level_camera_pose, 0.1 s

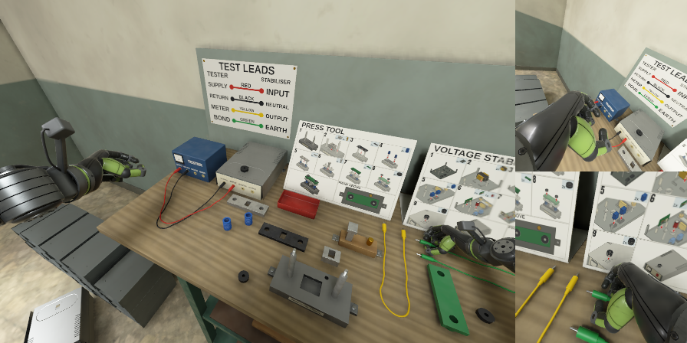R 557 604 409, -43 87 23, 49 1 87, 12, tips 17 28 106, 17 67 107, 6 43 74, -10 40 66, -21 39 60. L -284 287 417, 61 50 61, 70 1 -71, 12, tips 17 -28 106, 17 -67 108, 6 -43 74, -10 -40 66, -21 -39 60. Base. Camera 601, 0 59 81, 100 0 0
R639651352457587523549501587012t500500500i500500500m500500500r500500500l500500500 L429572354561550561570501429012t500500500i500500500m500500500r500500500l500500500 B500500500

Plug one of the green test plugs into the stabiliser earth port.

R639651352457587523549501587005t500505500i500495500m500501500l500500501 L429572354561550561570501429013
